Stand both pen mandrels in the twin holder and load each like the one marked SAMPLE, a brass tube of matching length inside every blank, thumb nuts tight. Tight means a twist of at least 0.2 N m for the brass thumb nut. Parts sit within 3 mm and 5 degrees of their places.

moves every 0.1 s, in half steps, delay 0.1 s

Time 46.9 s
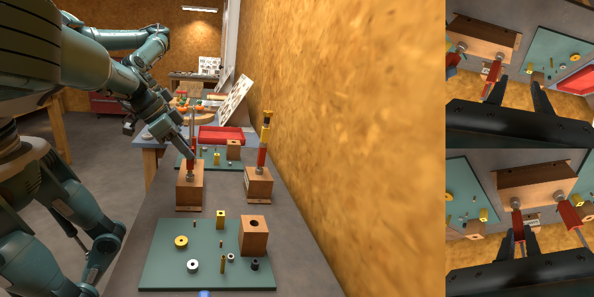C524 R484565382561579507489499599019e452501306 L469560421560580505492500600045e438494491

hold
R498502500
hold
hold
R500502500500500500520
hold
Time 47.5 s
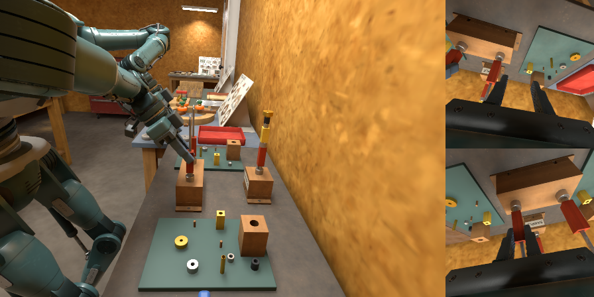C524 R484566382562579505493499600019e452502307 L469560421560580505492500600045e438494490

hold
hold
hold
hold
R496498500500500500504 L500500502
R476488498 L503504514500502500500
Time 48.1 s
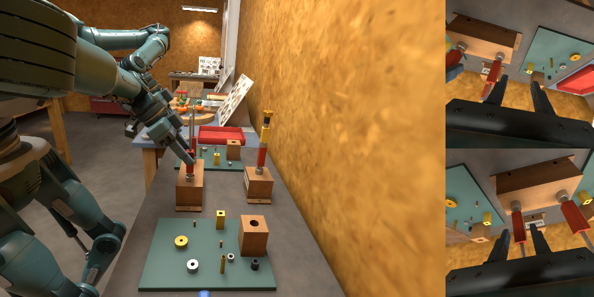C524 R484566381562579505493499600039e452502307 L469560421560580505492500600045e438494491

R453478493 L508506528500504500497
R444476472498498500500 L513508543500506500500
R444480444498496502500 L516512553500508500500
R460486418500494502500 L518514557500510500500
R484492405500492500500 L518514559500510500500
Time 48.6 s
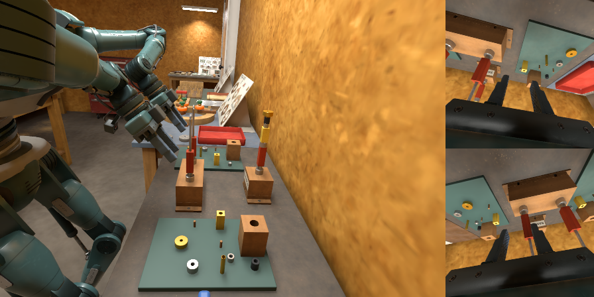C524 R472561373561579506491500600043e447499295 L472563431560580501497500600042e428496503

R507490399498492500500 L518512561500508500500e445498550
R522486402498492500497 L518514561500508500497
R532482406500494500500 L518514561500510500500
R538480407500494500496 L518514563500510500500
R542478409500492500500 L518512563500508500500
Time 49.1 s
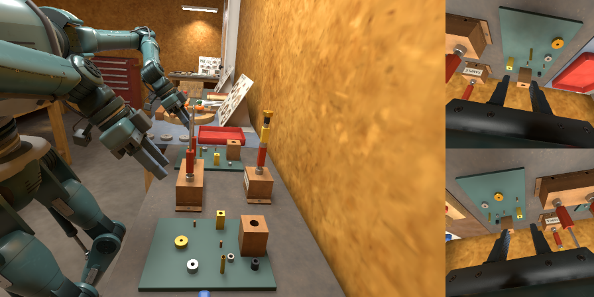C524 R475557347561579510484500599037e422497269 L477566447560580496506500600039e413497515

R544480409500492500500 L518516561502508500500
R542502415500492500500 L518522557502510500500
R539528425498492500500 L520530553500510500497
R529564456498492500500 L519544539500508500500
R521590487500494500500e521512509 L518554525500508500500e500524502
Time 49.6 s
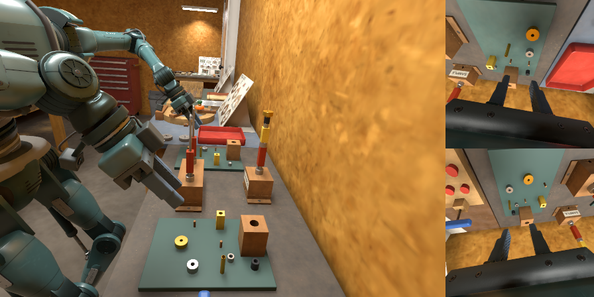C524 R486559325560579514477500597037e407500261 L482573463559580491515500599036e404500520

R516604503500494500500 L517558511500510500500
R514600505500492500500 L514558503500510500500
R510588505500492500500 L510548497500506500500
R508566503 L506532498500504500500
R502536504500498500500 L502516500
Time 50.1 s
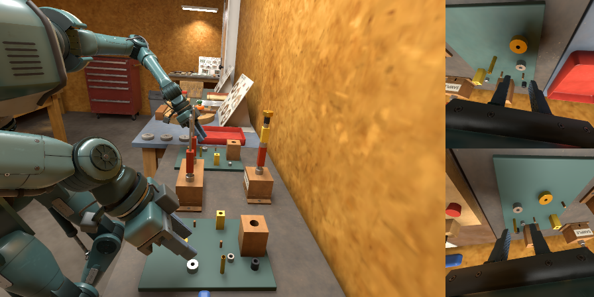C524 R490584325558579518470500595037e416506266 L486587464558580487522500598036e408505518

R500512502
hold
L500500498
R502502500 L502504498
R506522502 L508522495
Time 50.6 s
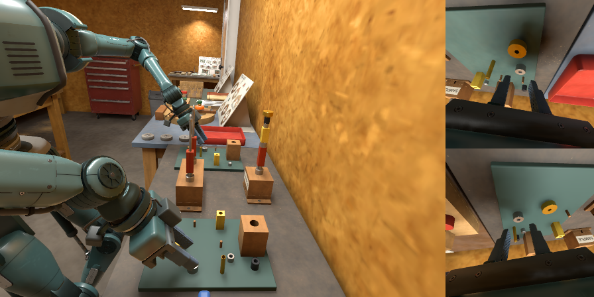C524 R490587325558579518470500595037e416507266 L486588464558580486523500597036e408506518

R512544505 L514540493
R510542505 L514538495
R506526504 L508524497
hold
R500502500 L500502500
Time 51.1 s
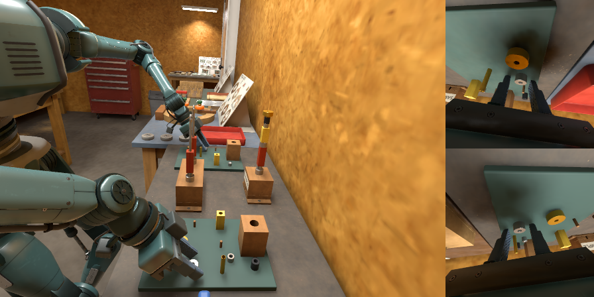C524 R493595326558579518470500595037e420511269 L488596463558580486523500597036e412510515

hold
R500500500498500500479 L500500500500500500480
hold
hold
hold
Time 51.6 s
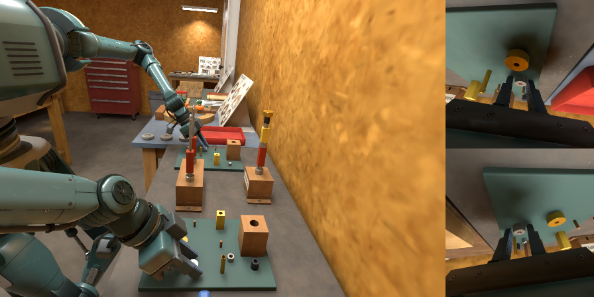C524 R493595326558580517470501595022e421511269 L488596463558580486523500597021e412510515

hold
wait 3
R500468498 L500466500
R500434500e485462487 L500432500
R498410504500494500500 L500408500500504500500
R499404512500490500500 L500400496500508502500
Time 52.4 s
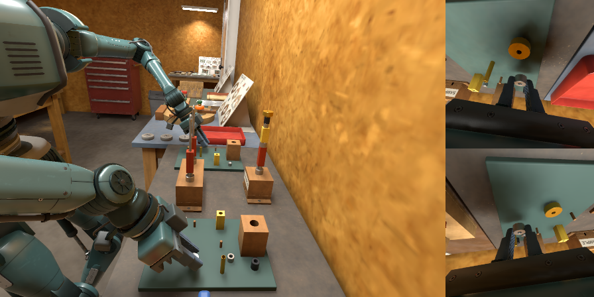C524 R493586326558579518469501595021e418504267 L488586463558580486523500597021e409503517

R496408530500490502500 L499398482500510502500
R491416549500490500500 L496404464500512500500e492458501
R490424567500488500500 L494418444500512500500e509462491
R491430573500488500500 L493428428500512500500e525466482
R489432575500488500500 L493434418500510500500e533466478
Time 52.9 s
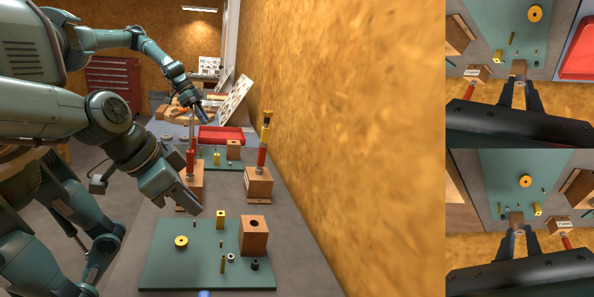C524 R491563338556580524460501592021e419496268 L487561454556580480533500594021e409493517

R489432575500490500500 L492434416500510500500
R489432575500490500500e538458534 L490436416500512500500
R489432577500488500500 L492436416498512498500
R489432577500488500500 L492436416498510498500
R489434575500490500500 L490436414500510500500
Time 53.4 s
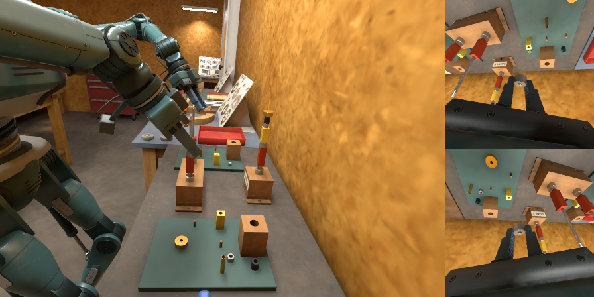C524 R488544359553580529450501587021e429486277 L485544432554580474542500591021e419483508

R489438577500490500500 L490442412500512500500
R487446581502488500500e534460554 L490452410500512500500e538462445
R489468577502490500500 L493474420500510500500e536470445
R490490563500492500500 L494494434500508500500e531482456
R494500536 L497500462
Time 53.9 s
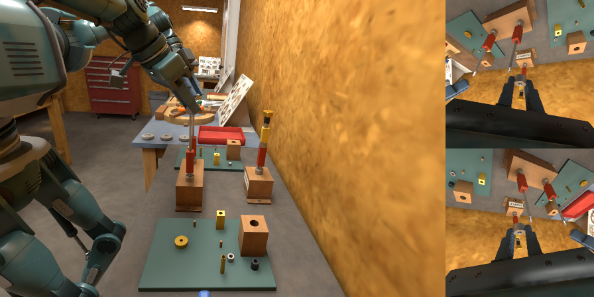C524 R485531379550580534443501582021e438477291 L483532409551580470551500586021e429474494

hold
L498500498
L498500500
R500502500
R500506500502500500500 L500506500498500500500
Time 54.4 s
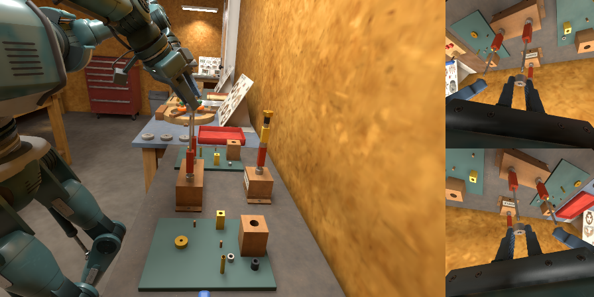C524 R485531382550580535442501581021e439477292 L482532406551580469552500586021e430474493

R500512502 L500512500
R500518500 L500518500
R500520500 L500518500
R500514500 L498512500
hold
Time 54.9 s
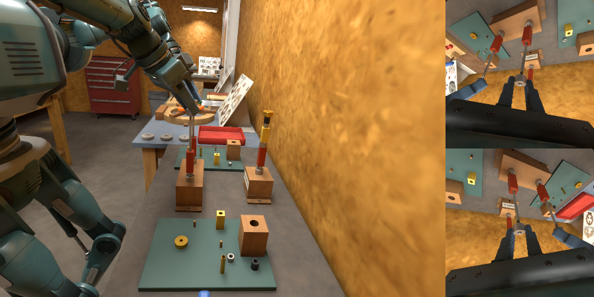C524 R485535383550579535442500581021e440479292 L482536406551580468552501586021e431476493

hold
L500500500
R500504500 L500506500
R500530500 L500532500
R500562500 L500562500
R502578500 L500578500
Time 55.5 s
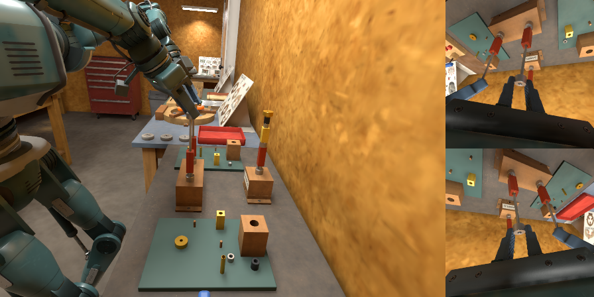C524 R484540383550579535442500581021e442483292 L482541406551580468552501586021e433479493

R500578500 L500578500
R500562500 L500562500
R500544500 L500544500e510522495
R500528500 L498530500e506514498
R500518500 L498518500e504506496
